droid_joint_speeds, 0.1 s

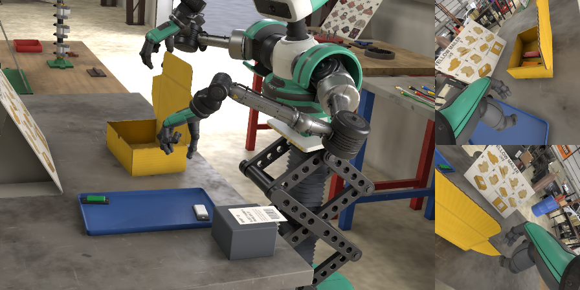R joints 95 46 -55 123 64 -109 55, 476 -142 248, 1 -14 -99, 100 8 -1, 28, tips 15 26 124, 23 68 125, 6 69 125, -10 40 66, -21 40 59. L joints 58 69 -34 105 91 -72 -19, 527 280 120, -1 0 -100, -69 73 0, 43, tips 15 -18 124, 23 -76 126, 6 -75 125, -10 -40 66, -21 -39 60. Torso joints 181. Base. Camera 1019 1712 688, -36 -87 -34, -93 35 9

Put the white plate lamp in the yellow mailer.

[0.00, 0.00, 0.00, 0.00, 0.00, 0.00, 0.00, 0.71, 0.000, 0.000, 0.000, 0.000, 0.000, 0.000, 0.000, 0.000, 0.000, 0.000, 0.000, 0.000, 0.000, 0.000, 0.000, -0.31, 0.52, 0.12, 0.15, -0.04, 0.36, 0.49, 0.56, 0.000, 0.000, 0.000, 0.000, 0.000, 0.000, 0.000, 0.000, 0.000, 0.000, 0.000, 0.000, 0.000, 0.000, 0.000, 0.000, 0.000, 0.000, 0.00]
